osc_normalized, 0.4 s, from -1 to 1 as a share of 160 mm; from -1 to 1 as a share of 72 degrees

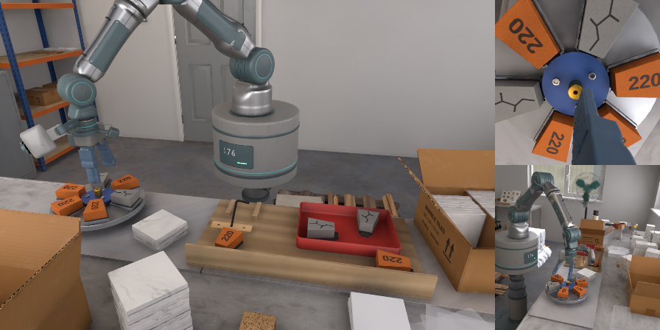R 612 -190 912, 1 0 -100, 93 37 0, 77. Base. Camera 1157 610 1353, -79 -44 -42, -49 87 -1

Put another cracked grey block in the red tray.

[-0.097, 0.293, 0.000, 0.002, -0.002, 0.536, -0.71, 0.000, 0.000, 0.000]
